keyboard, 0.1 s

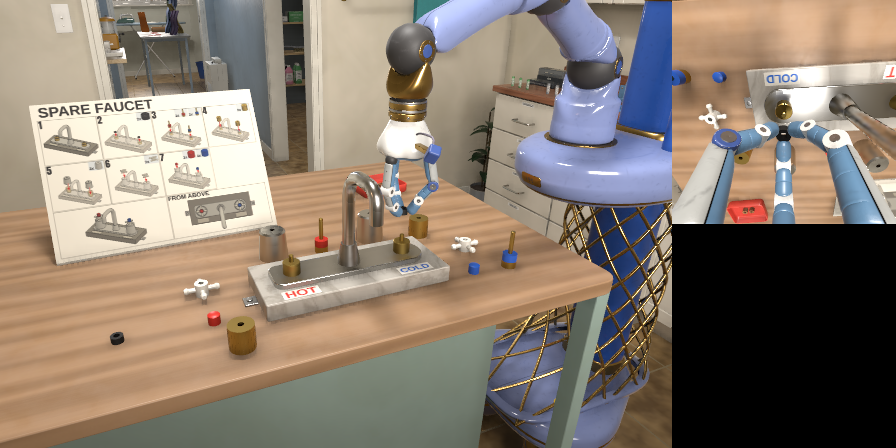R 110 327 798, -1 100 0, -98 -1 20, 13, tips 0 -15 146, 13 6 147, -13 7 146. Base. Camera 1290, 0 41 91, 100 1 0

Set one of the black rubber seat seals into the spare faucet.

> f1 s1 q1 x13
